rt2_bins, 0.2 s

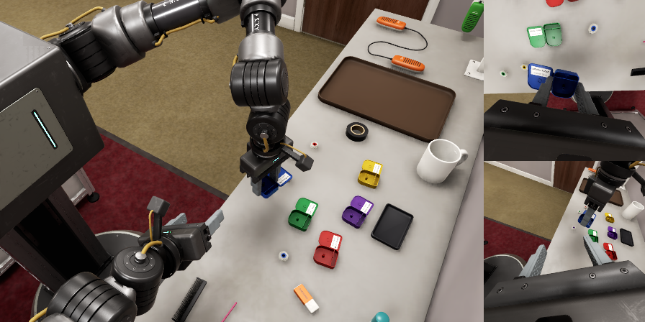R 434 131 192, -14 84 -52, 85 37 38, 72. L 481 307 133, 0 1 -100, -26 -97 -1, 43. Camera 704 -126 820, -34 52 -78, 84 53 -1

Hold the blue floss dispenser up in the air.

0 127 133 119 147 141 111 88 116 98 128 127 128 122 166
